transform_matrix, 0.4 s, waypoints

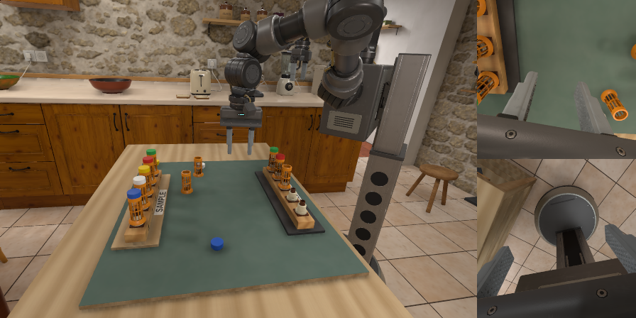R 317 14 1144, 0 0 -100, 0 -100 0, 110. L 220 608 975, -1 0 -100, 82 57 -1, 45. Base. Camera -153 1160 1222, 52 -76 -38, -82 -58 5
right matrix: 1.000 -0.001 0.001 0.317 -0.001 -1.000 0.000 0.014 0.001 0.000 -1.000 1.144; gripper: 0.110
left matrix: -0.572 0.820 -0.007 0.220 0.820 0.572 -0.002 0.608 0.002 -0.007 -1.000 0.975; gripper: 0.045
base: 0.000 0.000 0.000

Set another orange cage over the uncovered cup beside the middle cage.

right matrix: 1.000 -0.001 0.000 0.317 -0.001 -1.000 0.000 0.015 0.000 0.000 -1.000 1.144
left matrix: -0.571 0.821 0.000 0.360 0.821 0.571 0.001 0.634 0.001 0.000 -1.000 0.939
